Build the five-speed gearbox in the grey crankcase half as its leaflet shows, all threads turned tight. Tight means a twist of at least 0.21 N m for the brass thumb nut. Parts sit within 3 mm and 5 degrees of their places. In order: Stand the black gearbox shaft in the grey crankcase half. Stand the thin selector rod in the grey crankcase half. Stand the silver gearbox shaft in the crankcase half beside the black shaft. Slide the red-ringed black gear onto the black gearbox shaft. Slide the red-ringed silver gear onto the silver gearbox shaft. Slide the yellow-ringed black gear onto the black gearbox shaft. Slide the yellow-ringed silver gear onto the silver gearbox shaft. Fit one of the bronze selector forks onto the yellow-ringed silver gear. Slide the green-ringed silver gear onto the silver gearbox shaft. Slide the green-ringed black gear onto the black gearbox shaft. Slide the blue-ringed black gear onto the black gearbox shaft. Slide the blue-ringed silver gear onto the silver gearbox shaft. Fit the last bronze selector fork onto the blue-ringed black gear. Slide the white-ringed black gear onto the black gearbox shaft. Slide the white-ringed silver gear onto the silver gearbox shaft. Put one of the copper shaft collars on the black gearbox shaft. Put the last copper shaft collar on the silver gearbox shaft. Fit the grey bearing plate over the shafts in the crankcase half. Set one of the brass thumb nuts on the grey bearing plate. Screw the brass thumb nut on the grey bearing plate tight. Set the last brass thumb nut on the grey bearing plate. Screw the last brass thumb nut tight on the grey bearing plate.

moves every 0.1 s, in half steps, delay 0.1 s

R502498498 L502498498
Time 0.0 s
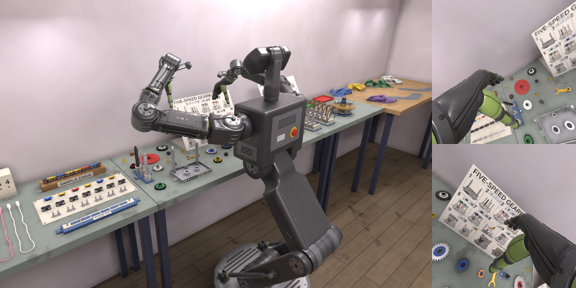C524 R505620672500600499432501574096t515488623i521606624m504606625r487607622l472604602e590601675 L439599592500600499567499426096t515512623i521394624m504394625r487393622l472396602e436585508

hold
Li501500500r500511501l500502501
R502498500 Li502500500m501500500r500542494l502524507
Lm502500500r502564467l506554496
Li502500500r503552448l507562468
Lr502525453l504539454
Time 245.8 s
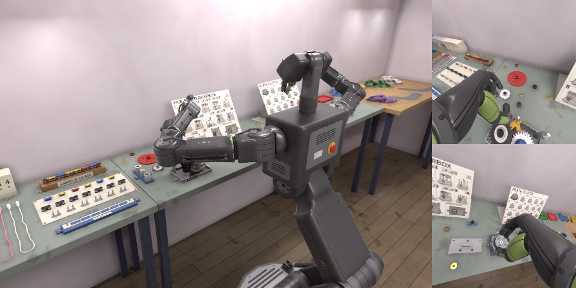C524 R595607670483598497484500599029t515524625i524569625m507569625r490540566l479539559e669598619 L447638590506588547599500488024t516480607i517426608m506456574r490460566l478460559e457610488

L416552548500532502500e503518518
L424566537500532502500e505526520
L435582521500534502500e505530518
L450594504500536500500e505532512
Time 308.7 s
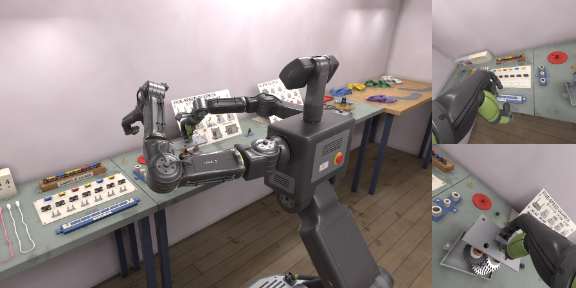C524 R464644585500600505442496581008t515534624i523557625m506557625r490543556l478542551e555598580 L428607513506599516593500464023t517480607i516427608m506456574r490460566l478461560e464599432

R496500496
R500500492
R504500492e494492492
R508500492e496494496
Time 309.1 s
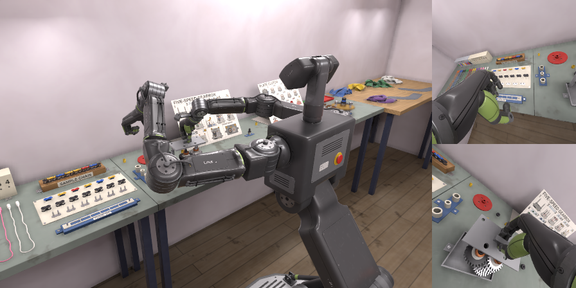C524 R463644584500600506442496581008t515534624i523557625m506557625r490543556l478542551e554598578 L428607513506599516593500464023t517480607i516427608m506456574r490460566l478461560e464599433

R510500494
R512500499
R512500503
R506502506
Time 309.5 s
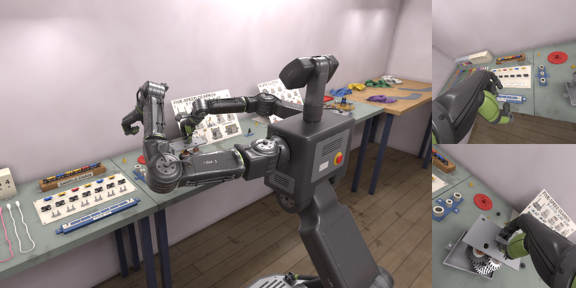C524 R464644584500600506442495581008t515534624i523557625m506558625r490543556l478542551e555597579 L428607513506599516593500464023t517480607i516427608m506456574r490460566l478461560e464599432

R500502504
R498502504
hold
hold
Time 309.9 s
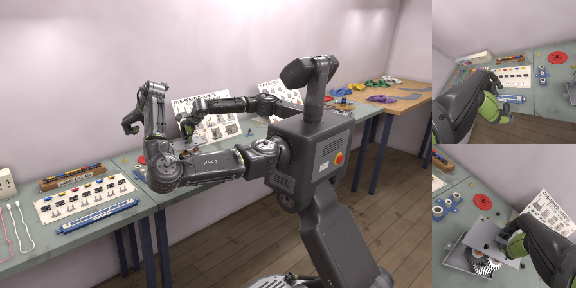C524 R464644584500600506442495581008t514534624i523557625m506557625r490543556l478542551e555598579 L429607513506599516593500464023t517480607i516427608m506456574r490460566l478461560e464599432

hold
hold
R504498500
R504492500
R502488500
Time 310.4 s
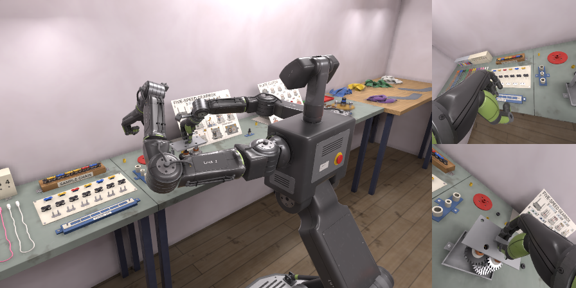C524 R464644584500600505442496581008t514534624i523557625m506558625r490543556l478542551e555598579 L428607513506599516593500464023t517480607i516427608m506456574r490460566l478461560e464599433

R502486500
R504488500
hold
hold
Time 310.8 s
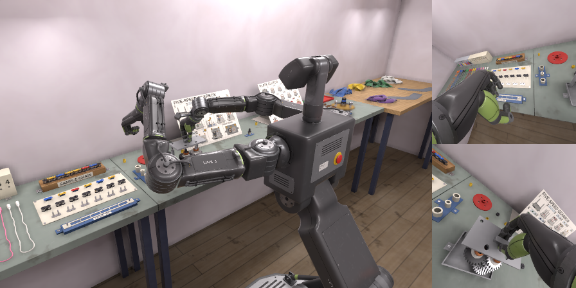C524 R464643584501600505442496581008t513534624i523557625m506558625r490543556l478542551e555597579 L428607513506599516593500464023t517480607i516427608m506456574r490460566l478461560e464599432

hold
hold
R500492496498500498500
R496490494
R498496494498500500500
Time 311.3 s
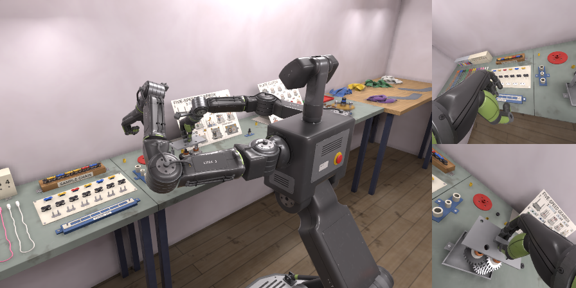C524 R463642584502600504442497581008t513534624i523557625m506558625r490543556l478542551e554597578 L428607513506599516593500464023t517480607i516427608m506456574r490460566l478461560e464599432

R502504496
R504510500
R504510500
R504506500
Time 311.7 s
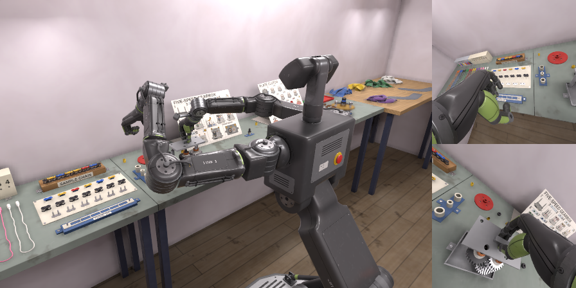C524 R463644584501600504442497581008t513534624i522557625m506558625r490543556l478542551e554598578 L428607513506599516593500464023t517480607i516427608m506456574r490460566l478461560e464599432

Rt504530486i498486494m500488494
hold
hold
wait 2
R504500500
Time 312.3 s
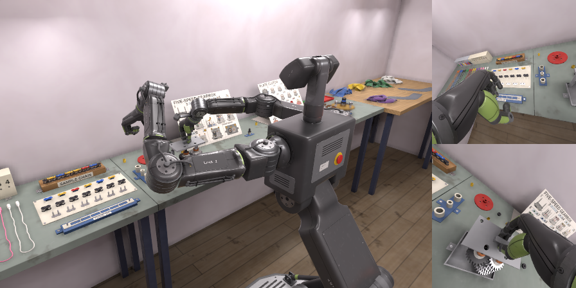C524 R463644584501600504442497581008t514534624i523556625m507557625r490543556l478542551e554598578 L428607513506599516593500464023t517480607i516427608m506456574r490460566l478461560e464599433

R504496500
hold
R504498502
hold
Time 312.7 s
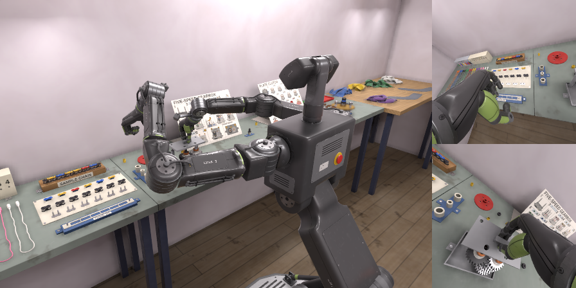C524 R463644584501600504442497581008t514534624i523556625m507558625r490543556l478542551e554598578 L428607513506599516593500464023t517480607i516427608m506456574r490460566l478461560e464599433

R504498502
R502498500
R500498498
R500498496t505530486i499487495
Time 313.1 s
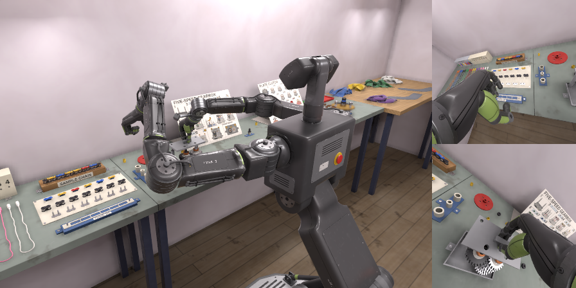C524 R463644584501600504442497581008t514534624i523556625m507558625r490543556l478542551e554598578 L428607513506599516593500464023t517480607i516427608m506456574r490460566l478461560e464599432

R502498496
R506498496
R508498496
R508498500
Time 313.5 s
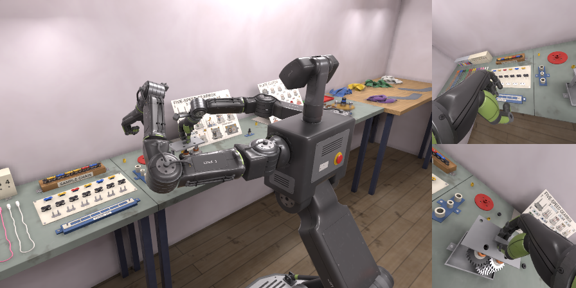C524 R463644583501600504442497581008t515534624i525556625m507558625r490543556l478542551e553598577 L428607513506599516593500464023t517480607i516427608m506456574r490460566l478461560e464599432

R508498502
R508498506
R504498508
R500498506
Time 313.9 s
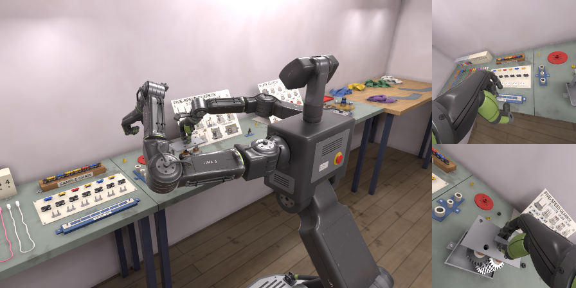C524 R463644583501600504442497581008t515534624i525556625m507558625r490543556l478542551e554598578 L428607513506599516593500464023t517480607i516427608m506456574r490460566l478461560e464599432

R498500504
R496500500
R496500498
R498500496t505531486
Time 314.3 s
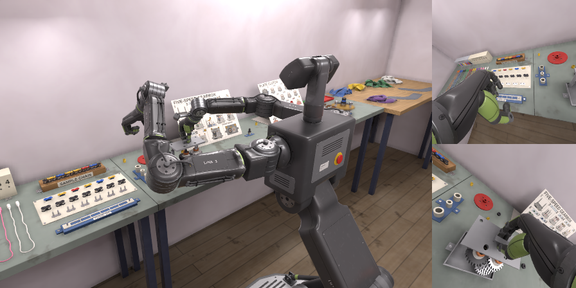C524 R463644584501600504442498581008t515534624i525556625m507557625r490543556l478542551e553598577 L429607513506599516593500464023t517480607i516427608m506456574r490460566l478461560e464599432

R504500492
R508500490
R510500492
R512500497
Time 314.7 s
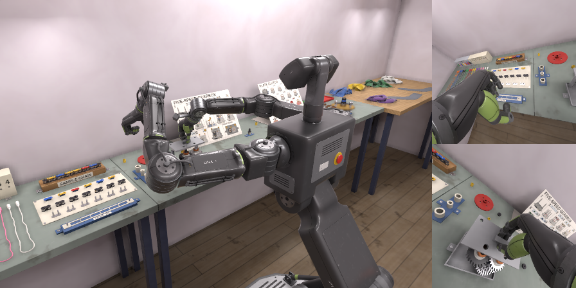C524 R462644584501600504442497582008t515534624i525556625m507558625r490543556l478542551e553598577 L428607513506599516593500464023t517480607i516427608m506456574r490460566l478461560e464599433

R512500501
R506502504
R500502504
R498502504
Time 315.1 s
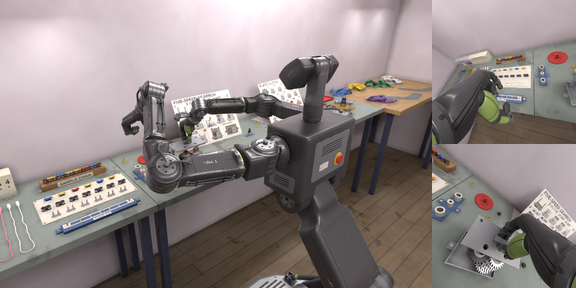C524 R463644583501600504442497581008t515534624i525556625m507557625r490543556l478542551e554598578 L428607513506599516593500464023t517480607i516427608m506456574r490460566l478461560e464599432

hold
hold
hold
hold
R502498500
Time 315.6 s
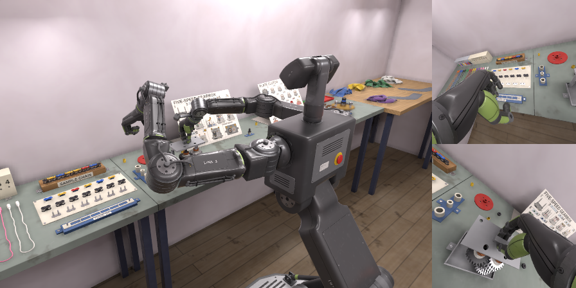C524 R463644584501600504442497581008t515534624i525556625m507557625r490543556l478542551e554598578 L428607513506599516593500464023t517480607i516427608m506456574r490460566l478461560e464599433

R502494500
R502490500
R504486500
hold
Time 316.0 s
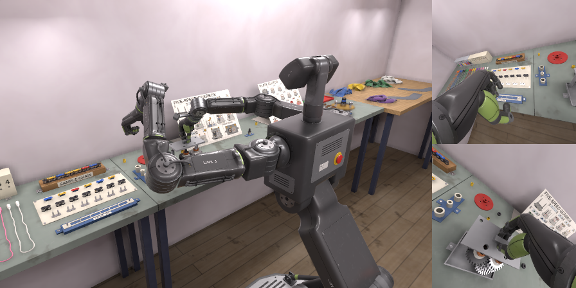C524 R463643584501600504442498581008t515534624i525557625m507558625r490543556l478542551e554598577 L428608513506599516593500464023t517480607i516427608m506456574r490460566l478461560e464599433

R504490500500500500500
R504494498
hold
R504496500
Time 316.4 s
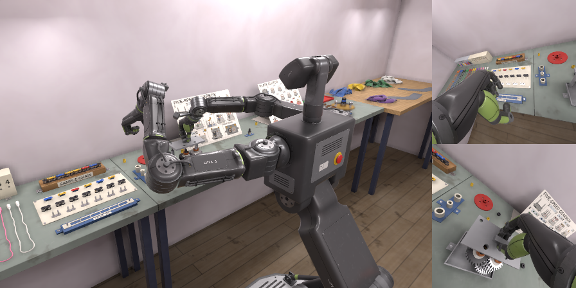C524 R463642584502600504442498581008t516534624i525557625m507558625r490543556l478542551e553598577 L428607513506599516593500464023t517480607i516427608m506456574r490460566l478461560e464599432

hold
hold
R508494504t506531486i496486494
R510494506
R512492507e504494506
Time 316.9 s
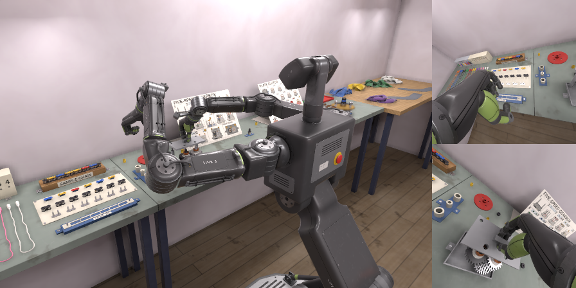C524 R463642584502600504442498582008t516534624i525557625m507558625r490543556l478542551e554597578 L428607513506599516593500464023t517480607i516427608m506456574r490460566l478461560e464599432

R512494505e502490504
R508498504
R506504500
R504508500
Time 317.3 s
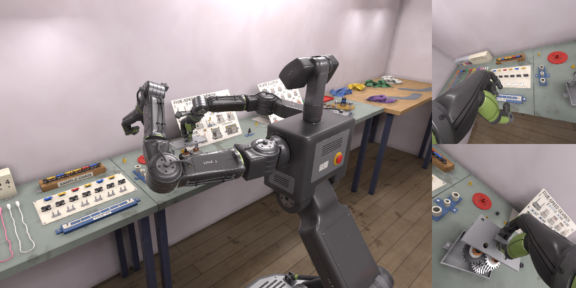C524 R465643585502600504442498581008t517535624i524558625m507558625r490543556l478542551e555596580 L428607513506599516593500464023t517480607i516427608m506456574r490460566l478461560e464599432

R504510500500500498500
R504506500
hold
hold
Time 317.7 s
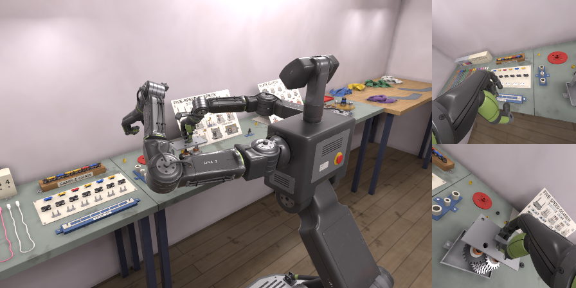C524 R465644585502600504442498581008t517534624i524557625m507558625r490543556l478542551e555597579 L428607513506599516593500464023t517480607i516427608m506456574r490460566l478461560e464599432

hold
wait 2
R504502500
R504498500t503531486m499489495
hold
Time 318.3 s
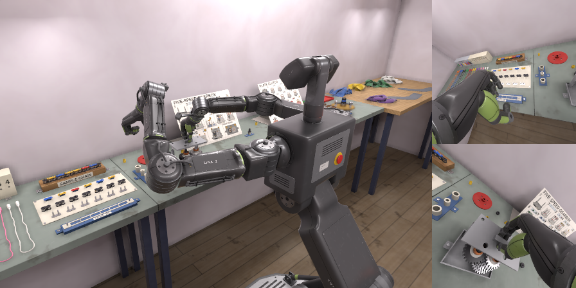C524 R465644585502600504442498581008t517534624i524557625m507558625r490543556l478542551e555597579 L428607513506599516593500464023t517480607i516427608m506456574r490460566l478461560e464599433

R506498502
R504498502
hold
R500500498
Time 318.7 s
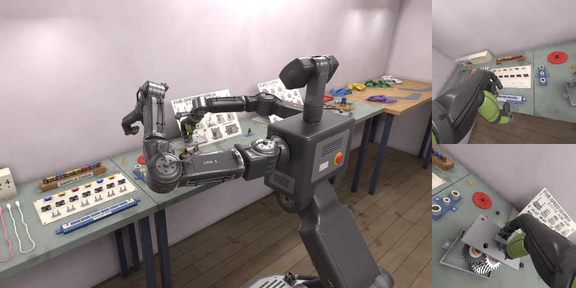C524 R465644586502600504442498581008t516534624i524557625m507558625r490543556l478542551e555597580 L428607513506599516593500464023t517480607i516427608m506456574r490460566l478461560e464599432

hold
R502500496
R504500496
R506500496
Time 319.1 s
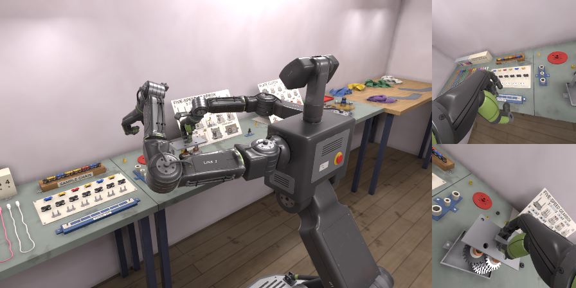C524 R464644585502600504442498581008t516534624i524557625m507558625r490543556l478542551e555597579 L428607513506599516593500464023t517480607i516427608m506456574r490460566l478461560e464599432

hold
R508500500
R510500502
R508500506
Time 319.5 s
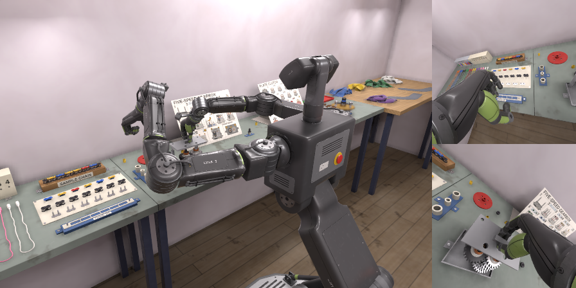C524 R465644585502600504442498581008t516534624i524557625m507558625r490543556l478542551e555597579 L428607513506599516593500464023t517480607i516427608m506456574r490460566l478461560e464599432

R504500508
R500500506
R498500504
R496500500
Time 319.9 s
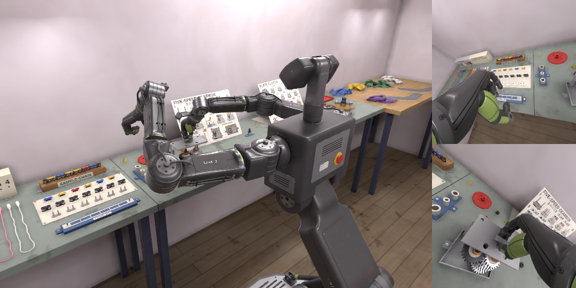C524 R465644586502600504442498581008t516534624i524557625m507558625r490543556l478542551e555597580 L428607513506599516593500464023t517480607i516427608m506456574r490460566l478461560e464599432

R496500496
R500500492
R504502490
R508502492
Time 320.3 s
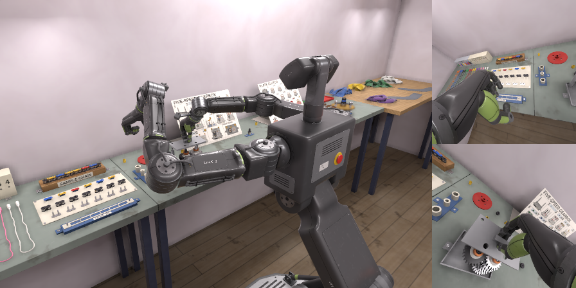C524 R464644585502600504442498582008t516534624i524557625m507558625r490543556l478542551e554597578 L428607513506599516593500464023t517480607i516427608m506456574r490460566l478461560e464599433

R510502494
R512500499
R512502503
R506502506
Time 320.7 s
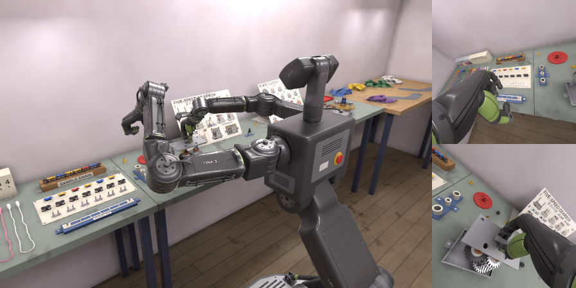C524 R465644585502600504442498581008t516534624i524557625m507558625r490543556l478542551e555597580 L428607513506599516593500464023t517480607i516427608m506456574r490460566l478461560e464599432

R500504504
hold
R500504500
hold
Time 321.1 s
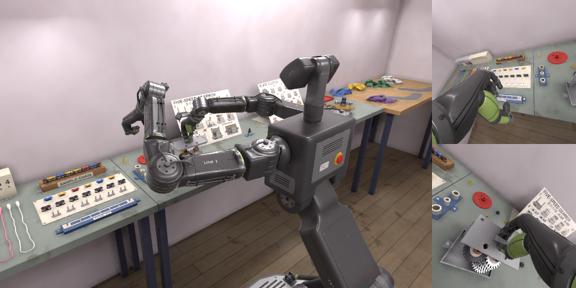C524 R465644585502600504442498581008t516534624i524557625m507557625r490543556l478542551e555598580 L429607513506599516593500464023t517480607i516427608m506456574r490460566l478461560e464599432

hold
hold
R502498500
R502494500
R500490500
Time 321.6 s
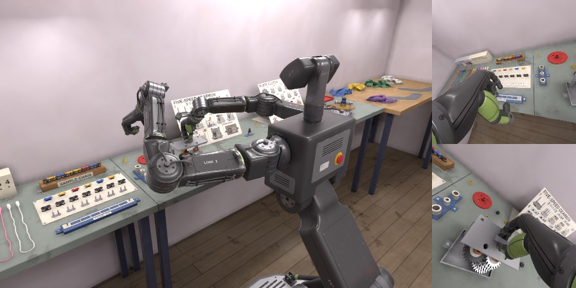C524 R465644585502600504442498581008t516534624i524557625m507557625r490543556l478542551e555598579 L428607513506599516593500464023t517480607i516427608m506456574r490460566l478461560e464599433

R502486500
R504486498
hold
hold
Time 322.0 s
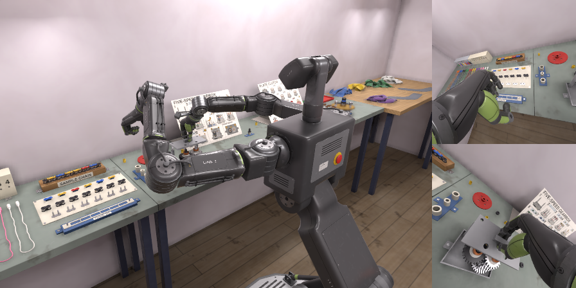C524 R464643585503600504442499581008t516535624i524557625m507558625r490543556l478542551e555597579 L428607513506599516593500464023t517480607i516427608m506456574r490460566l478461560e464599432

hold
hold
R498494500500496500500
R496492500502494500500
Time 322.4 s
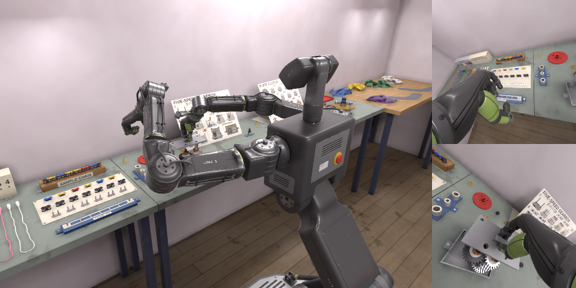C524 R464642585503600504442499581008t516535624i524557625m507558625r490543556l478542551e555597579 L428607513506599516593500464023t517480607i516427608m506456574r490460566l478461560e464599432

R498496498
R500502498502498500500
R502510500500498500500
R504512500
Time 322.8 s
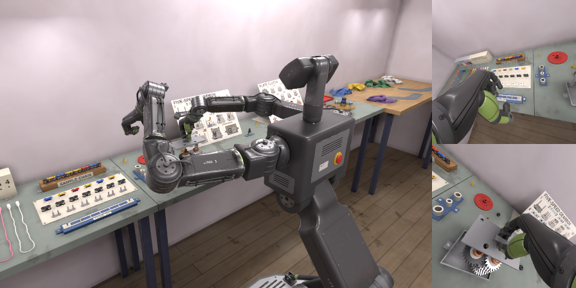C524 R463643585503600505439498580008t516535624i524557625m507558625r490543556l478542551e554597578 L428607513506599516593500464023t517480607i516427608m506456574r490460566l478461560e464599432

hold
R504506500
hold
hold
hold
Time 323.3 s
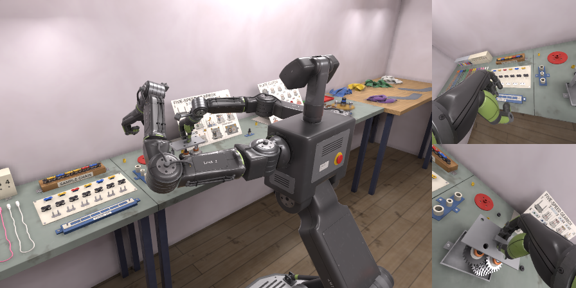C524 R463644585502600505439497579008t516534624i524557625m507558625r490543556l478542551e554598578 L428607513506599516593500464023t517480607i516427608m506456574r490460566l478461560e464599432

R504502500
R506498500
hold
R506498502
hold
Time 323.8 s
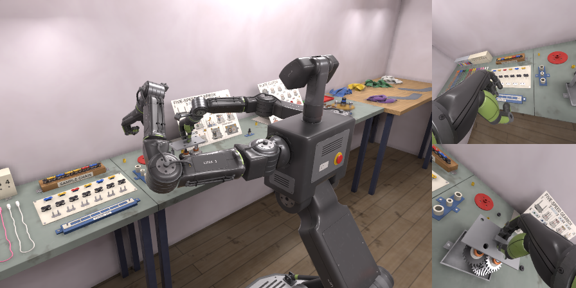C524 R463644585502600505439498579008t516534624i524557625m507558625r490543556l478542551e554598579 L428607513506599516593500464023t517480607i516427608m506456574r490460566l478461560e464599433

R502498502
hold
R500500498
R500500496
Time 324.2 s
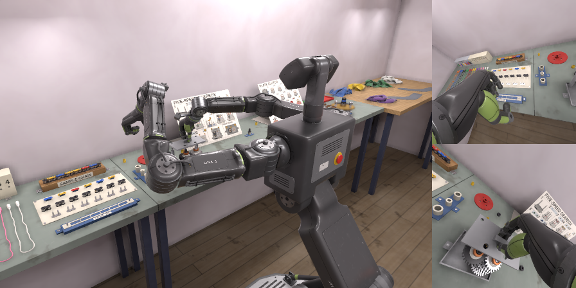C524 R463644586503600505439498579008t516534624i524557625m507558625r490543556l478542551e554598578 L428607513506599516593500464023t517480607i516427608m506456574r490460566l478461560e464599432

R502500494
R506500494
R508500496
R510500500
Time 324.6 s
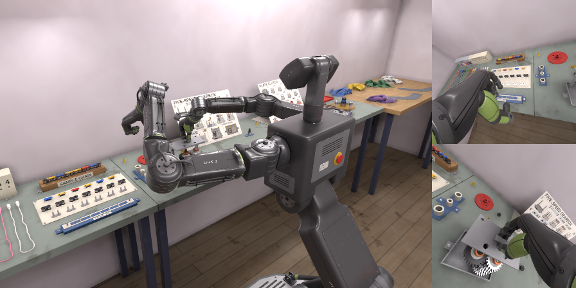C524 R463644585502600505439498579008t516534624i524557625m507558625r490543556l478542551e554598578 L428607513506599516593500464023t517480607i516427608m506456574r490460566l478461560e464599432

R510500502
R508500506t505531485i497486494m498488494
R504500508
R500500508
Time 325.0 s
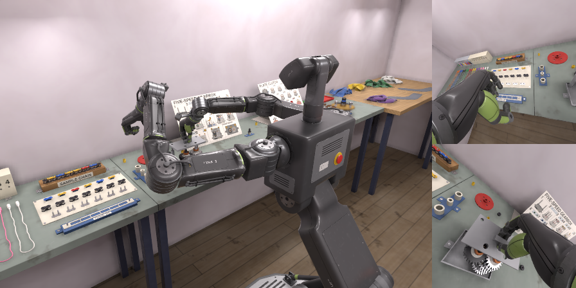C524 R464644585502600505439498579008t516534624i524557625m507558625r490543556l478542551e555598579 L428607513506599516593500464023t517480607i516427608m506456574r490460566l478461560e464599432

R498500504
R498500502
R496500498
R498500494
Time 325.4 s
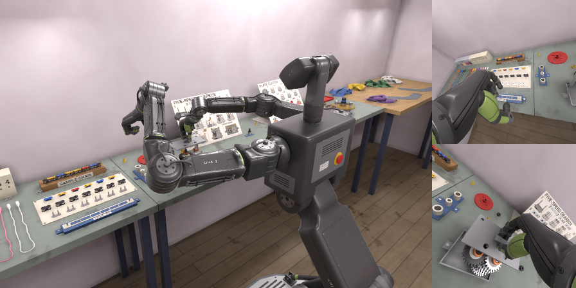C524 R463644586503600505439498579008t516534624i524557625m506558625r490543556l478542551e554598578 L428607513506599516593500464023t517480607i516427608m506456574r490460566l478461560e464599432

R502500492
R506500490
R510500492
R512500497
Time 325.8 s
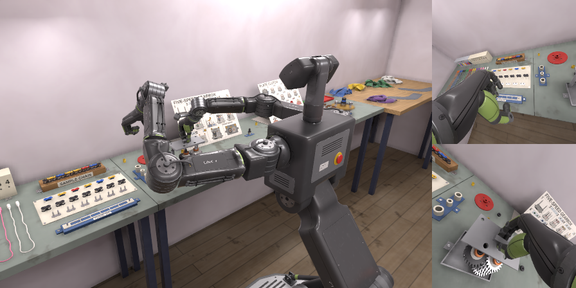C524 R463644585502600505439498579008t516535624i525558625m506558625r490543556l478542551e554598578 L428607513506599516593500464023t517480607i516427608m506456574r490460566l478461560e464599433

R512502503
R506502506
R500498504
R498498502
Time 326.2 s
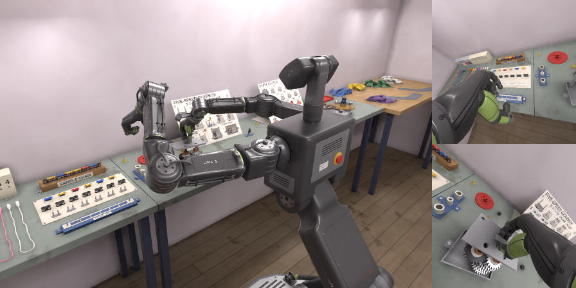C524 R464645585503600504439498579008t517535624i525558625m506558625r490543556l478542551e555599579 L428607513506599516593500464023t517480607i516427608m506456574r490460566l478461560e464599432

hold
hold
hold
hold
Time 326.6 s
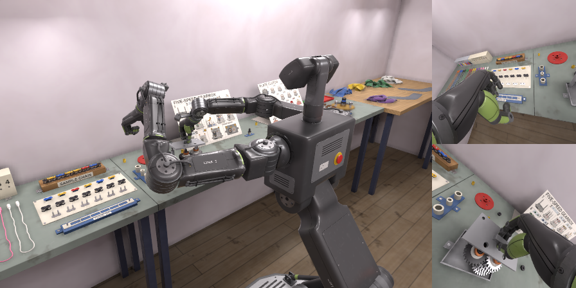C524 R463645585503600504439498579008t517535624i525558625m506558625r490543556l478542551e554599579 L428607513506599516593500464023t517480607i516427608m506456574r490460566l478461560e464599432

R504490500t503530486
R504484498
R504480498
R504480500e496488492
R504482500e498484492
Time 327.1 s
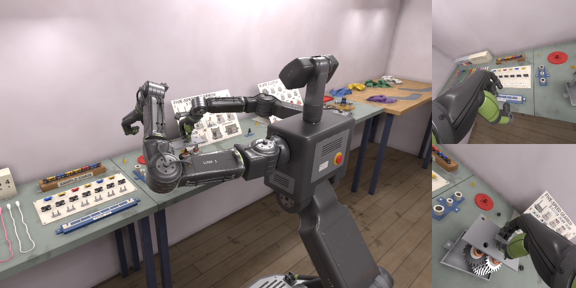C524 R463643585503600504439498579008t517535624i525558625m506558625r490543556l478542551e554598578 L428607513506599516593500464023t517480607i516427608m506456574r490460566l478461560e464599432

R504482500e500492494
Re498498494
hold
hold
